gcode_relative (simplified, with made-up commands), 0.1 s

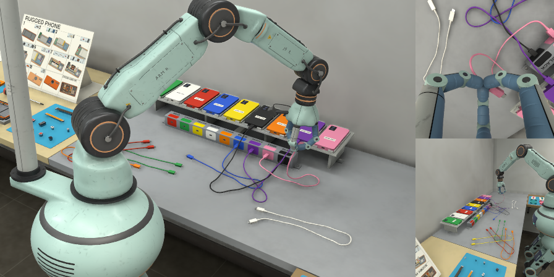R 442 -344 148, -13 2 -99, 99 -1 -13, 2, tips 0 -12 131, 7 2 133, -7 1 132. Base. Camera -864 -768 1019, 74 41 -53, 48 -87 0

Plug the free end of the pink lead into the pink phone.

G91 G1 X0.0 Y0.0 Z0.0 A0.0 B0.0 C0.0 S0.0
M100 (base) -0.8 -8.5 0.0
